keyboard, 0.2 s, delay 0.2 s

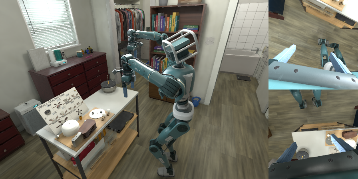R -25 368 1186, 0 100 0, -34 0 -94, 110. L -49 459 797, 0 100 0, 34 0 94, 110. Base. Camera 906, -2 49 87, 100 4 0

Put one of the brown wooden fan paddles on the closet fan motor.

B 24 -10 7.0
